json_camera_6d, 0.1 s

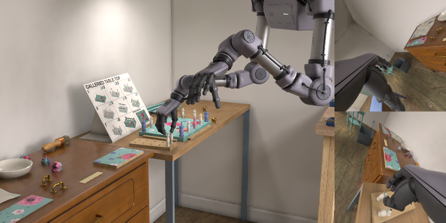R 2 84 1904, 1 97 23, -84 13 -53, 24, tips 15 27 124, 22 67 126, 5 66 125, -11 40 66, -27 38 60. L 118 -27 1369, -3 99 -13, 77 11 62, 96, tips 15 12 123, 26 -105 124, 5 -106 125, -16 -106 122, -40 -102 103. Base. Camera 604, -1 -97 -23
{"right": {"position": [0.002, 0.084, 1.904], "rotation": [0.542, 0.189, -0.819, -0.840, 0.132, -0.526], "gripper": 0.024, "thumb": [0.015, 0.027, 0.124], "index": [0.022, 0.067, 0.126], "middle": [0.005, 0.066, 0.125], "ring": [-0.011, 0.040, 0.066], "little": [-0.027, 0.038, 0.060]}, "left": {"position": [0.118, -0.027, 1.369], "rotation": [-0.633, 0.079, 0.770, 0.773, 0.109, 0.624], "gripper": 0.096, "thumb": [0.015, 0.012, 0.123], "index": [0.026, -0.105, 0.124], "middle": [0.005, -0.106, 0.125], "ring": [-0.016, -0.106, 0.122], "little": [-0.040, -0.102, 0.103]}, "base": [0.000, 0.000, 0.000]}

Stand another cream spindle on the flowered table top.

{"right": {"position": [0.002, 0.099, 1.907], "rotation": [0.542, 0.190, -0.819, -0.840, 0.130, -0.526], "gripper": 0.025, "thumb": [0.015, 0.027, 0.124], "index": [0.023, 0.067, 0.126], "middle": [0.005, 0.066, 0.125], "ring": [-0.011, 0.040, 0.066], "little": [-0.027, 0.038, 0.059]}, "left": {"position": [0.118, -0.027, 1.369], "rotation": [-0.633, 0.079, 0.770, 0.773, 0.109, 0.624], "gripper": 0.096, "thumb": [0.015, 0.012, 0.123], "index": [0.026, -0.105, 0.124], "middle": [0.005, -0.106, 0.125], "ring": [-0.016, -0.106, 0.122], "little": [-0.040, -0.102, 0.103]}, "base": [0.000, 0.000, 0.000]}
